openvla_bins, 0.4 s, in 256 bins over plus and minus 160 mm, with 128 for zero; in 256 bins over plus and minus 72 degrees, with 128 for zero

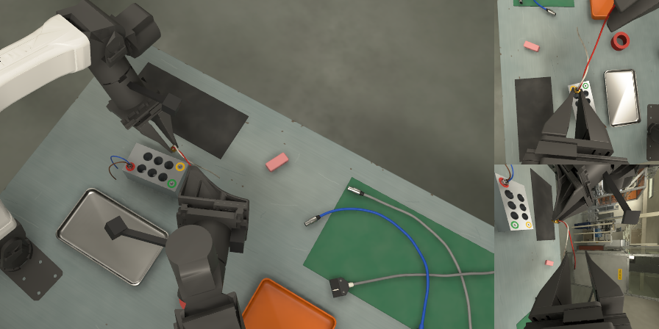R -84 22 800, 11 -76 64, 3 -64 -76, 30. L -130 -34 884, 37 65 66, -72 65 -24, 10. Camera 962, 0 -35 -94

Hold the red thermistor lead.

129 126 130 128 128 128 51 128 128 128 128 128 128 23
